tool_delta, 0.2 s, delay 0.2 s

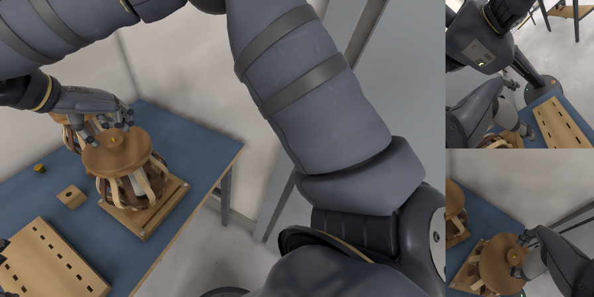R -248 292 315, 0 100 1, 62 0 79, 51, tips 15 13 125, 24 79 126, 6 79 126, -10 41 58, -22 40 52. L -340 327 53, 0 100 0, -84 0 54, 96, tips 15 12 123, 23 -106 124, 7 -106 125, -10 -41 66, -21 -39 60. Base. Camera 569, 0 73 68, 100 0 0

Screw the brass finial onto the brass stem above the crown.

R507542434500500498507t500497500i500505500m500505500r500499507l501499506 L500500500t500500500i500500500m500501500r500500500l500500500 B500500500
